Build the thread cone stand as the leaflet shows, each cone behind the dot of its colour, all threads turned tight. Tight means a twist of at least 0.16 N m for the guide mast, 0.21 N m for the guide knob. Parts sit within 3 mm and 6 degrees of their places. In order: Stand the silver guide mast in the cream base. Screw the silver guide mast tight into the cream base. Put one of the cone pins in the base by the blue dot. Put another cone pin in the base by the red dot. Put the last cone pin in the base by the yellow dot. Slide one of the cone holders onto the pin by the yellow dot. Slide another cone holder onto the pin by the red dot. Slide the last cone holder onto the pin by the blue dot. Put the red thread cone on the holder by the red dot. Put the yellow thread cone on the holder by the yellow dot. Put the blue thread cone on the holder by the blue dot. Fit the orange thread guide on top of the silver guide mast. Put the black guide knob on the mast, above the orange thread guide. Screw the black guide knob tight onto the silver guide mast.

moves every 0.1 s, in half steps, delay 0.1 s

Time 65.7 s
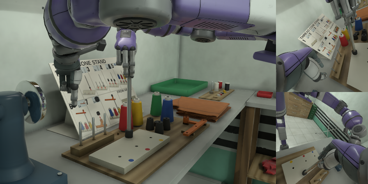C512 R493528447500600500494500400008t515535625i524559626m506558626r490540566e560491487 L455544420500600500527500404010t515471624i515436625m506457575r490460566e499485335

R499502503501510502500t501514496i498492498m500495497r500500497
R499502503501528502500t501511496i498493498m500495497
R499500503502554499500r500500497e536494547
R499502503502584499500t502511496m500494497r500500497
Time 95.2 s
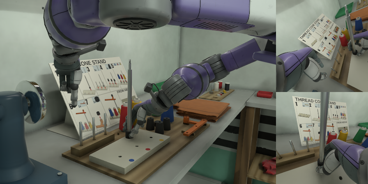C512 R494578447452587484467500595035t515522625i524572625m507572626r490540566e573528487 L455544420500600500527500404010t515471624i515436625m506457575r490460566e499485335

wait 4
R500500500500490500500
R499500503500476500500
R498500505500460500500e523476542
R498500505500448500500
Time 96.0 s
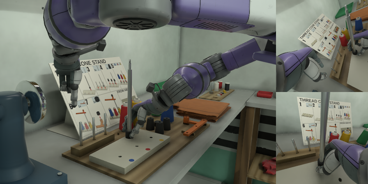C512 R493578447455587477453500589035t515522625i524572625m507572626r490540566e575526492 L455544420500600500527500404010t515471624i515436625m506457575r490460566e499485335

R500500504500442500500
R500500504500444500500e526464545
R499500503500454500500
R497498504500466500500t500503500i500498501m500496500
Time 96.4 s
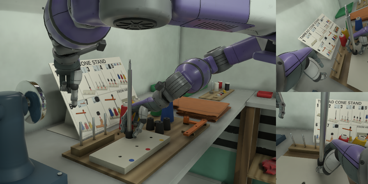C512 R494578447467587463424499565035t515522625i524572625m507572626r490540566e580519501 L455544420500600500527500404010t515471624i515436625m506457575r490460566e499485335

R499500503500482500500t500505500i500496501m500494500
Rt500505500i500495500m500494500
Rt500505500i500493500m500494500
R500500500t500505500i500493500m500494500
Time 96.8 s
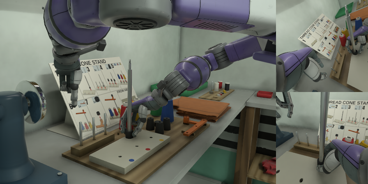C512 R494578447470587460419499559024t515527625i524566626m507565626r490540566e581518502 L455544420500600500527500404010t515471624i515436625m506457575r490460566e499485335

Rt499500500i500494500m500499500
Rt500506499i499496499m500496498
Rt501517495i498492497m499491496r500500498
Rt503528490i498487495m499486494r500500497
Rt503531488i498485494m499484493r500500497
